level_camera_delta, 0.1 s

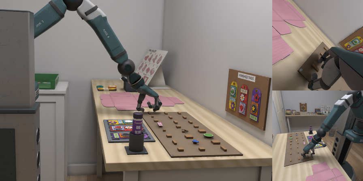R 70 334 1358, 0 100 0, 97 0 24, 25, tips 17 19 106, 16 74 108, 6 43 74. Base. Camera 343, 1 17 99, 100 -4 0

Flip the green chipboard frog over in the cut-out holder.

R503500501500500501501t500500499i499500499m500500500 B500500500
